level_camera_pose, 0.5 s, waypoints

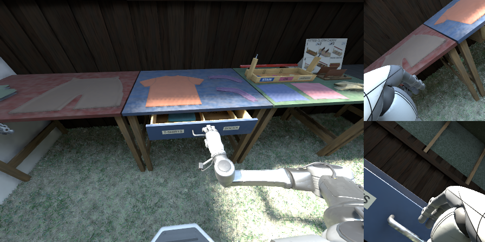R 133 516 448, -7 65 76, -5 -76 65, 38, tips 14 24 134, 25 78 135, 7 78 135, -11 78 132. L -572 291 212, 0 100 0, 9 0 -100, 104, tips 9 10 133, 25 -112 135, 7 -113 135, -11 -113 131. Base. Head -5 42. Camera 1252, 0 67 74, 100 0 0
R533629362493565576495424565038t500500500i500500500m500500500r500500500 L357573303500600500509500400104t500500500i500500500m500500500r500500500 B500500500 E500500

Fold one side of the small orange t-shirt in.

R533629361493565576495424564038
